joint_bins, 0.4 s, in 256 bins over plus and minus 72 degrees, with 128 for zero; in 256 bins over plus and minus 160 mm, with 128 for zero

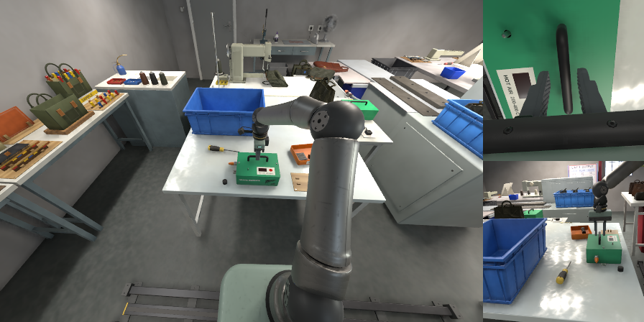R joints 13 41 32 88 -24 58 -63, 611 83 123, 0 0 -100, 100 -2 0, 30. Torso joints 451. Base. Camera 13 152 703, 69 2 -72, 2 -100 0

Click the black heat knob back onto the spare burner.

120 122 132 135 128 128 141 104 128 128 128 128
